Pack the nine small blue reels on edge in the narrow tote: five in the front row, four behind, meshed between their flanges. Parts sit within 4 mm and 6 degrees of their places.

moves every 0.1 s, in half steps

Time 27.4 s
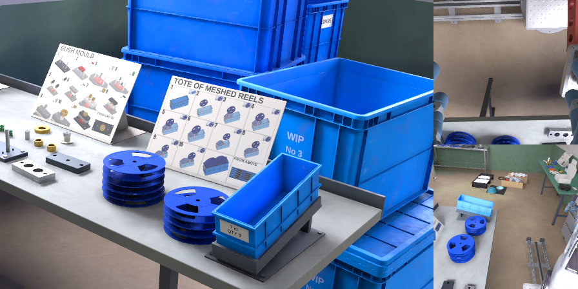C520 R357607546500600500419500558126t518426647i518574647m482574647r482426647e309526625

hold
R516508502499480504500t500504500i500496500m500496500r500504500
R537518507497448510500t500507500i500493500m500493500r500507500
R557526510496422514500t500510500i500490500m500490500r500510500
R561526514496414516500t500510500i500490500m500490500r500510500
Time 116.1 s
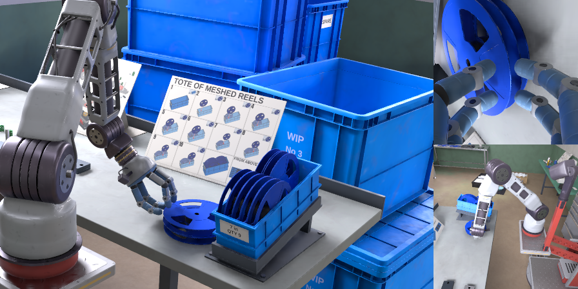C520 R482692638568571480432571520018t518483647i518517647m482517647r482483647e435559620

R515508496
R515504496
R515500496
R513500496t500502500i500498500m500498500r500502500
R510500497t500506500i500495500m500495500r500505500
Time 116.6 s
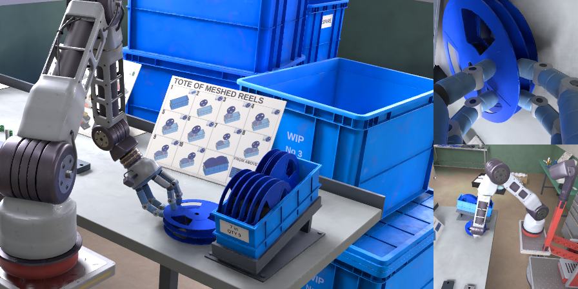C520 R486694637567571480432570520016t518484647i518516647m482516647r482484647e438559620

R506500499
R502498498t500506500i500495500m500495500r500505500
R500496500t500506500i500494500m500495500r500505500
R500496500t500506500i500494500m500495500r500505500
Rt500500499i500499499m500500499r500506499
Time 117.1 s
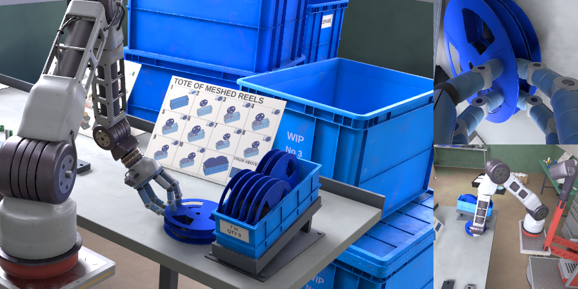C520 R486693637568571480432570520005t518491648i518512648m482512648r482490647e438559619

Rt500504498i500494497m500495498r500504498
Rt500508496i500487494m500488495r500510495
Rt500512495i500481492m500481492r500515493
R500492500t500512495i500481491m500481491r500517492
R500478500
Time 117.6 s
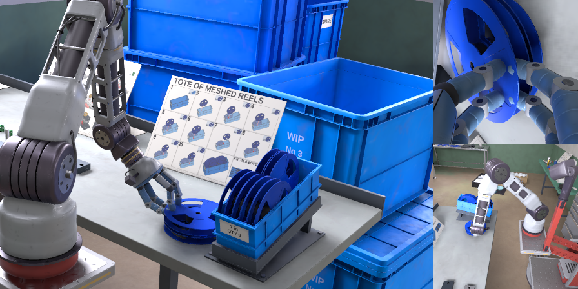C520 R486692637568571480432571520001t518493646i518510647m482510647r482491647e438559619

R502460500
R502448500m500483492
R504430499i500483492
R506408499
R510388497503502504500
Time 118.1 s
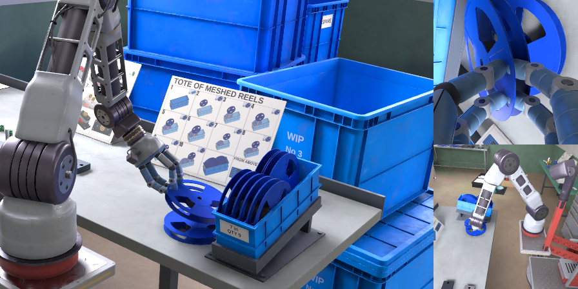C520 R487675637567571480432570520000t518494646i518509646m482509646r482494646e436548608

R513380496508502513500
R519378492515504522500
R524378489518504529500
R530378488520504531500
R534380486520504531500
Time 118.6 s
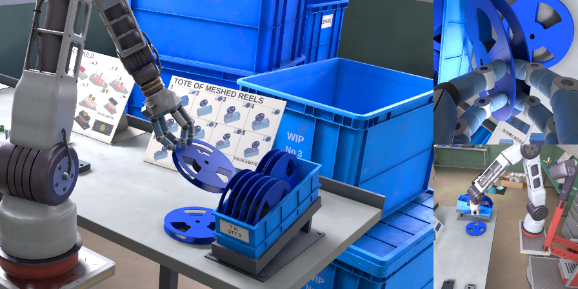C520 R492645635550586490419550531000t518494646i518509646m482509646r482494646e435532576

R541384483520506529500
R545386478520506531500
R554390473520504531500
R560396470520504531500
R569406467520504531500
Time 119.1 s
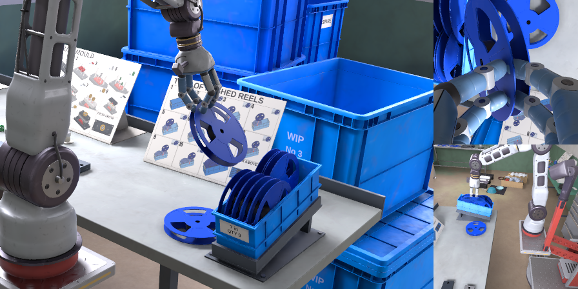C520 R504617629524597505411520542000t518494646i518509646m482509646r482494646e433527556

R577412464522504531500
R588424459522504529500
R595436454520504529500
R601450451520504531500
R608464448520504531500
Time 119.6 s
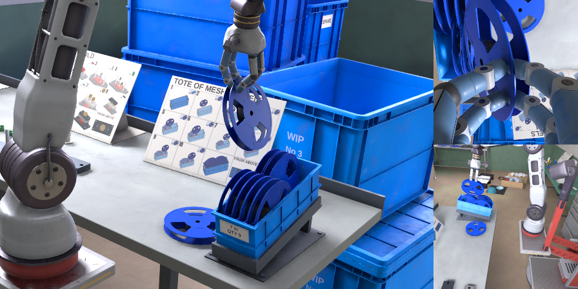C520 R527600618498597523412487546000t518494646i518509646m482509646r482494646e444529557

R610478446520504531500
R612490446520504531500
R605502449520506529500
R595510454519506525500
R567510466514504518500
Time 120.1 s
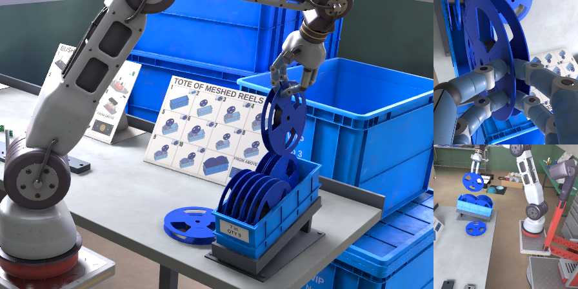C520 R552599606476589540421459545000t518494646i518509646m482509646r482494646e473539557

R535506482
R506500497502500502500r500513494
hold
hold
R503526506503498506500
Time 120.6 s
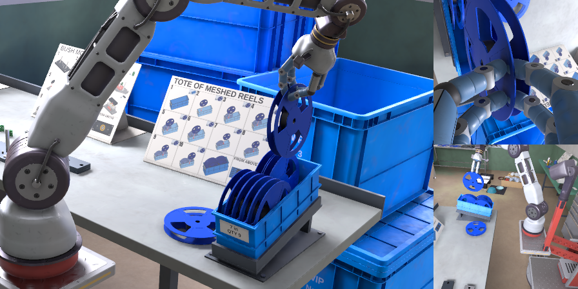C520 R554599605474587541422456544000t518494646i518509646m482509646r482494646e478542557

R507552511507496511500
R508570515507496511500
R502560514
R500556516
R500554514
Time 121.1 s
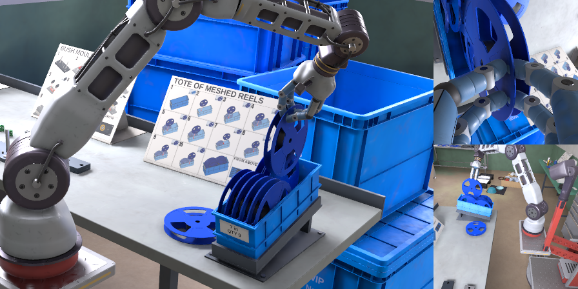C520 R555615609468584544424450541000t518494646i518509646m482509646r482494646e484546559

R504554513
R507558511
R509566511
R508572513
R510576515
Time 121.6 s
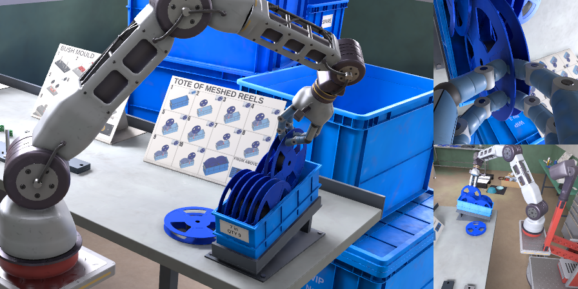C520 R556631612468584543424450541000t518494646i518509646m482509646r482494646e489550561

R510576515
R512570516
R510560513
R507548509
R503534506t500507497i500488495m500488495r500509496
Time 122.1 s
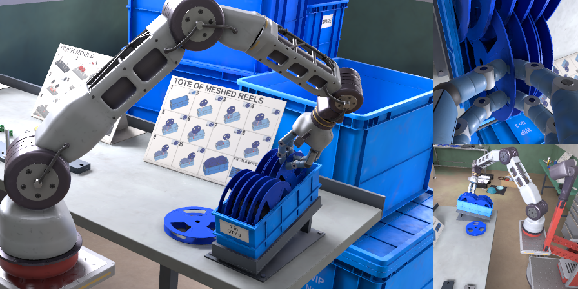C520 R559646615468584543424450541000t518494646i518509646m482509646r482494646e495556564

R504520503502500502500t500502499i500496498m500496498r500503499
R504508501503498504500t500499500i500501500m500501500r500499500
R504502497507498509500
R504500497508496513500t500499500m500501500r500499500
R504498497510496513500t500499500i500500499r500498500
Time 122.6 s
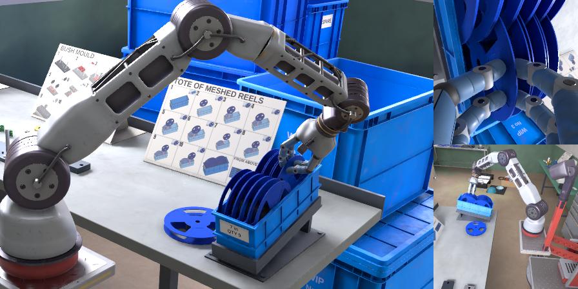C520 R560648615461580546427443537003t518493646i518511647m482511647r482492646e499560564

R502494498509498511500t500496500i500502499m500502499r500496500
R500494498t500493500i500505499m500505499r500493500
Rt500492500i500505499m500506499
Rt500495500i500504500m500504500r500496501
Rt500499501i500501501m500501501
Rt500501500i500499501m500498501
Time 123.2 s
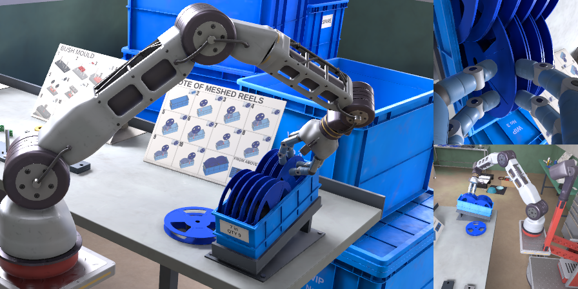C520 R560647615458577549429439535016t518484646i518516646m482516646r482485646e501562563

R498482498t500501500
R493450493
R474440497495500493500t500498500i500501500m500502500r500498500
R444464513486500482500i500502500
R419490530478500471500t500498500
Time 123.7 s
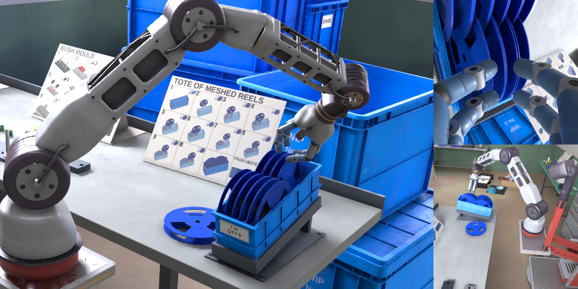C520 R557639614461579547427442536015t518485647i518516647m482515647r482485647e493554563

R411504533474500466500
R411512531474500466500
R413520531474500466500
R415524531474500466500
R415528531474500466500
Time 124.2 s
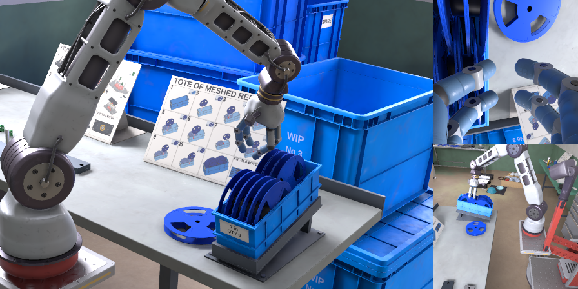C520 R533643622489596526414477546018t518483647i518517647m482517647r482483647e467538567

R417534530474500468500
R419540530474500468500
R422546528474502466500
R422548528474502466500
R426552529474500466500
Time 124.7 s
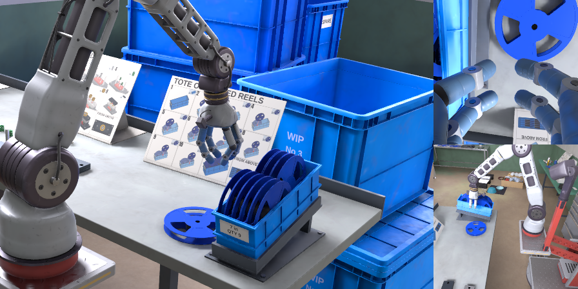C520 R514653629517598504413513547018t518483647i518517647m482517647r482483647e451534572

R430556529474500466500
R430560525476500467500
R434564524476502467500
R437566522476502467500
R440570524474502466500
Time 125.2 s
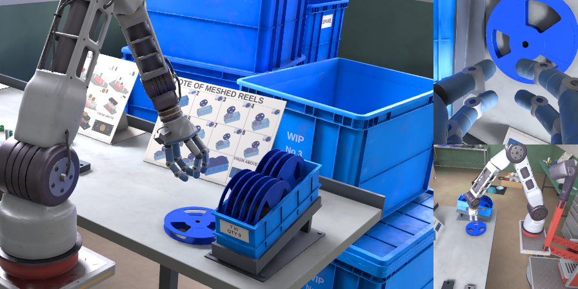C520 R498668635544588484422547541018t518483647i518517647m482517647r482483647e445539590

R443570523476500467500
R445574521476500467500
R458558515481500473500
R479534509490500485500
hold
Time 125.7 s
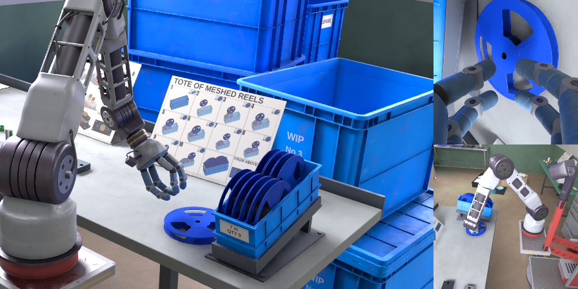C520 R487682638563571470435570530018t518483647i518517647m482517647r482483647e438554614

hold
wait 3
R500500498
hold
hold
hold
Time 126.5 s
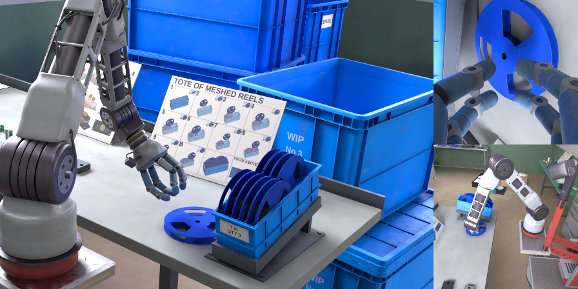C520 R487682638564571470436571530018t518483647i518517647m482517647r482483647e438554614

R491528505500502502500
R483554510
R482564512
R487552508
R493544505
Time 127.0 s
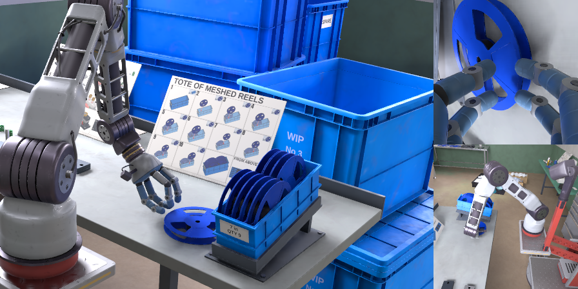C520 R484694640563571469436570531018t518483647i518517647m482517647r482483647e438562622

R498534502
R504524499500500500500
R511516495
R513510494
R511504493
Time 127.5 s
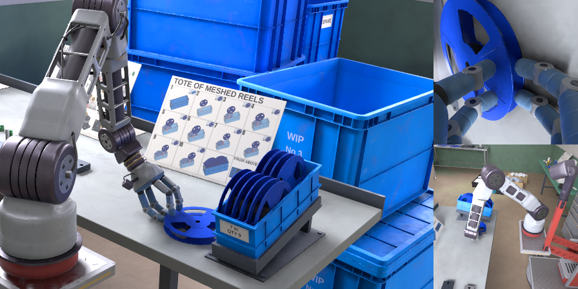C520 R485699640563571469436570531018t518483647i518517647m482517647r482483647e440566625

R509500495
R509500495t500502500i500498500m500498500r500502500
R506500497t500505500i500495500m500495500r500505500
R504500497
R502498498t500505500i500495500m500495500r500505500
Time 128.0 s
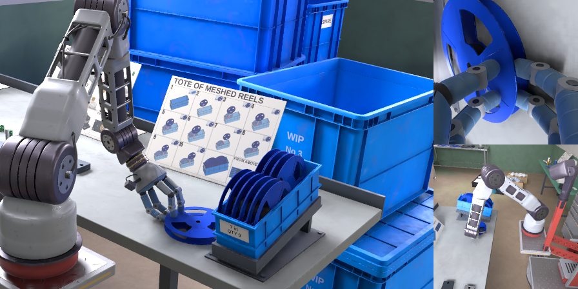C520 R487699639563571469436570531011t518487647i518514647m482513647r482487647e441566625

R502498498t500505500i500495500m500494500r500505500
Rt500505500i500494500r500505500
Rt500501500i500498500m500498500r500501500
R500498500t500504498i500492496m500492496r500507497
Rt500508496i500486493m500486493r500513494
Rt500511494i500483491m500482491r500518491
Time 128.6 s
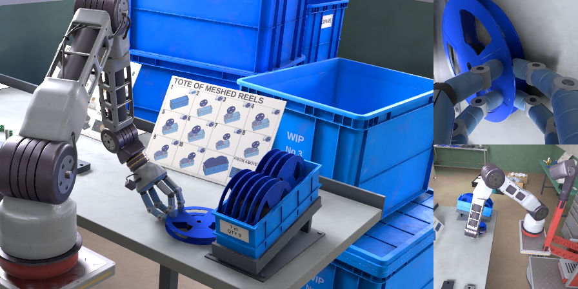C520 R487698638563571469436570531003t518491646i518510647m482510647r482489647e441565625

R500494500
R500480500t500509496
R500462500t500507497r500517492
R500448500
R504432499502500502500
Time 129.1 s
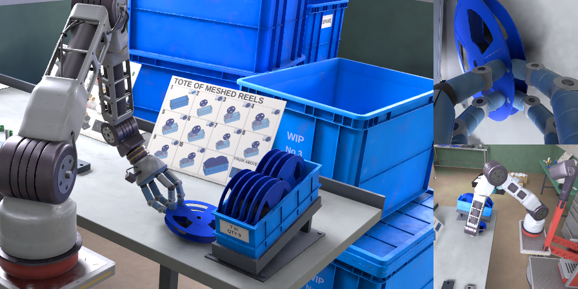C520 R487692638564571469436571530000t518493645i518508646m482508646r482492646e440561620

R506412497503500504500
R511394495509500511500
R513384494514502518500t500508496i500487494m500487493r500513494
R517380492519502525500
R521382491521500525500
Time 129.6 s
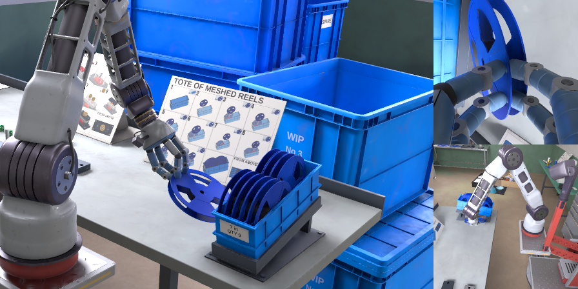C520 R490666637554580476429560537000t518493645i518507645m482507646r482493645e439541597

R526382487521500525500
R530384484521500525500
R535386480521500527500
R541390477521500527500
R548392476519500527500
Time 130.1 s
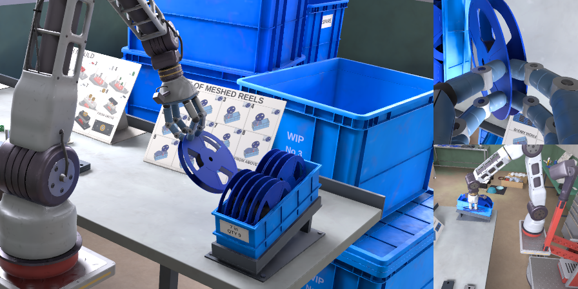C520 R497638634534594492418534546000t518493645i518507645m482507646r482493645e437530568

R554394473519500525500
R560400470521500525500
R565406464521500525500
R574416461521500525500
R580424458519500525500
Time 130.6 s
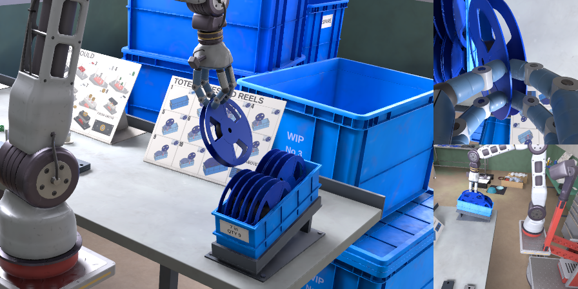C520 R512613626512599510414506550000t518493645i518507645m482507646r482493645e438528557

R589434455519500525500
R593444450521500527500
R600456446521500527500
R604468445521500525500
R604480445521500525500
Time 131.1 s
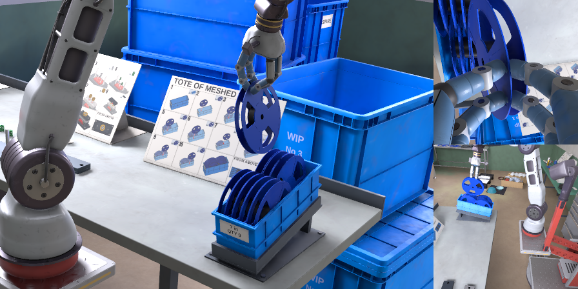C520 R535600614490596527416477548000t518493645i518507645m482507646r482493645e455532558

R606492443521500525500
R600502446519500525500
R589510453517500520500
R563510466512500516500
R533508482
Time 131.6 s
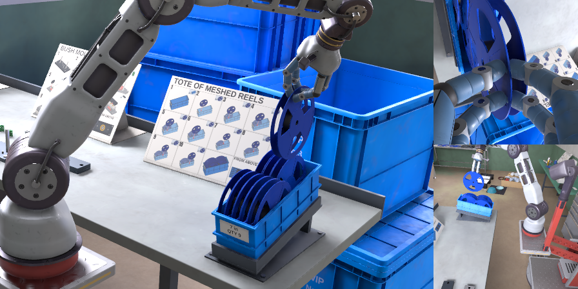C520 R557600602472586542422454543000t518493645i518507645m482507646r482493645e482545556

hold
hold
hold
R499524508498502498500
R500548514499502496500
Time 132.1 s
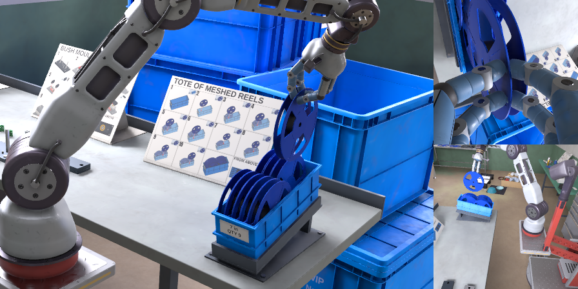C520 R558601602472586542423454543000t518493645i518507645m482507646r482493645e483546556

R498562518
R500558514
R500556514
R502552512
R505554511
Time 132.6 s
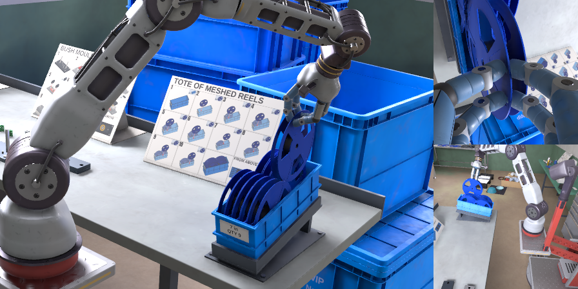C520 R558616606473587542422455544000t518493645i518507645m482507646r482493645e484546558

R509558509
R511566511
R508570513
R508574515
R510574517
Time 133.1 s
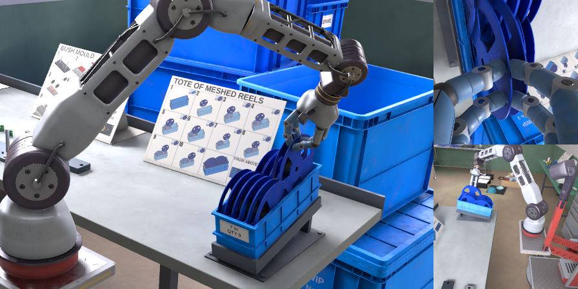C520 R560633609473587542422455544000t518493645i518507645m482507646r482493645e490551560

R508568517
R506558515
R505544509
R505534507t500506498i500491496m500489495r500510496
R504518503502500502500t500502500i500497499m500496499r500503499
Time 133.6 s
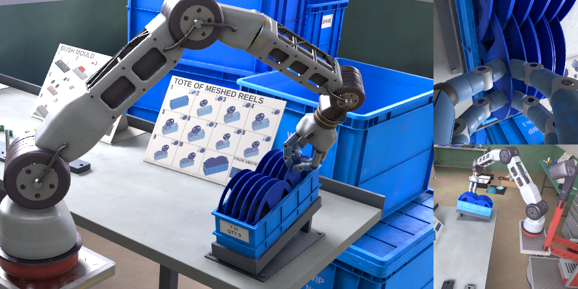C520 R562646612473587542422455544000t518493645i518508645m482508646r482493645e495556563

R504508501503498504500t500499500i500501500m500501500r500499500
R504502497507498509500
R506500497508498513500t500499499i500500499m500501499
R504498497508496513500t500499500i500500499r500499500
R501494496509496511500t500497500i500502499m500502499r500497500
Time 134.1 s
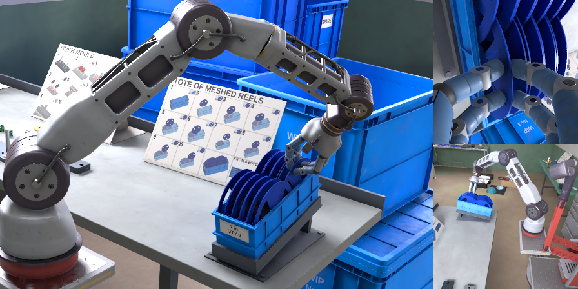C520 R563647612465582545425447540003t518491645i518510646m482510646r482491646e499560562

Rt500496500i500503500m500502500r500496500
Rm500502500
Rt500499500m500502500
Rt500499501i500502501r500498501
Rt500499501m500502501
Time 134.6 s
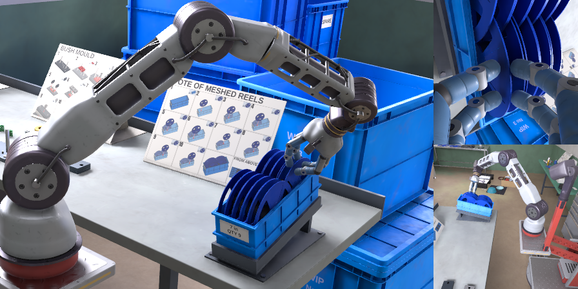C520 R563646611463580547426444538010t518487646i518513646m482513646r482487646e500561562

R498482498t500498501r500498501
R495450491
R485426494497502496500t500495500i500504500m500504500r500496500
R471420506490504487500t500492500i500508500m500507500r500492500
R459422521485506478500t500490500i500511500m500510500r500490500
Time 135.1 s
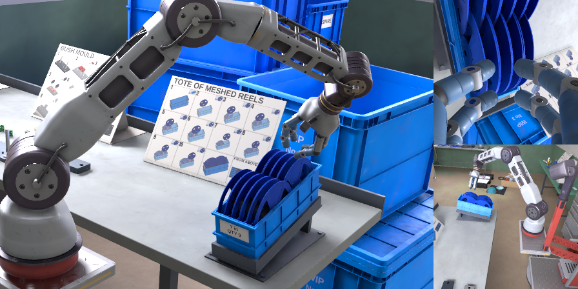C520 R560634611467583545425448540018t518482646i518516646m482517647r482483646e493554561

R454424524481506475500t500489500i500512500m500512500r500488500
R455426522481506475500t500489500i500512500m500512500r500488500
R457426523481506475500t500489500i500512500m500512500r500488500
R457424523481506475500t500489500i500512500m500512500r500488500
R456424525481506475500t500489500i500512500m500512500r500488500
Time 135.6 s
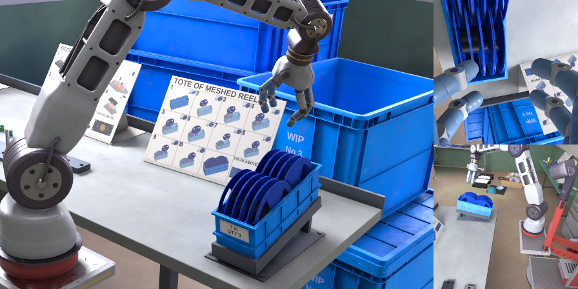C520 R549614617491595531418475552056t518464646i518535646m482535647r482465647e471539562

R463440519486504480500t500488500i500512500m500513500r500488500
R481468510493502489500t500488500i500512500m500513500r500488500
Rt500488500i500512500m500512500r500488500
Rt500489500i500512500m500512500r500487500
Rt500489500i500512500m500512500r500488500
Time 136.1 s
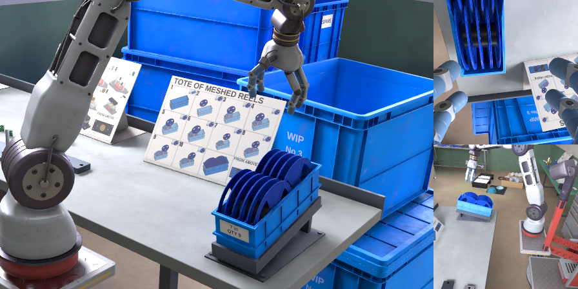C520 R545608619498596526418483554091t518446646i518553647m482553647r482447647e462535562

Rt500489500i500512500m500512500r500488500
Rt500488500i500512500m500512500r500488500
Rt500489500i500512500m500512500r500488500
Rt500491501i500512500m500511500r500488500
Rt500494501
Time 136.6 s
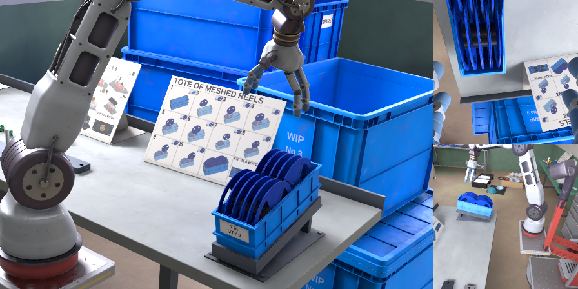C520 R545608619498596526418483554124t518430647i518570647m482571647r482429647e462535562

Rt500496500
Rm500501500
hold
hold
hold
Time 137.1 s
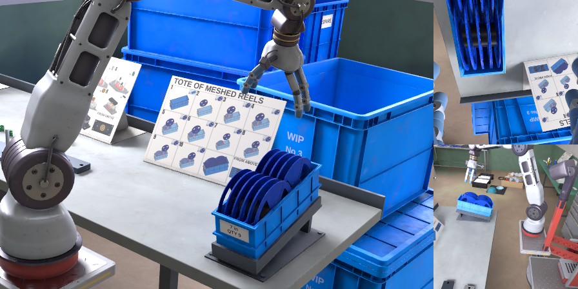C520 R545608619498596526418483554126t518426647i518574647m482574647r482426647e462535562

hold
hold
hold
hold
hold
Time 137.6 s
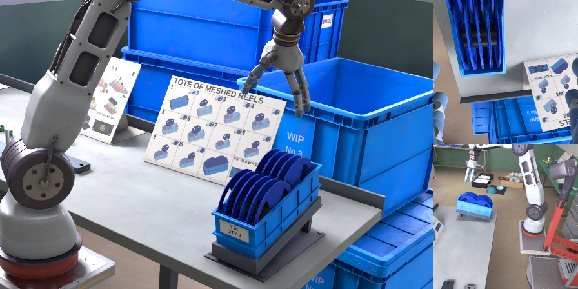C520 R545608619498596526418483554126t518426647i518574647m482574647r482426647e462535562

done
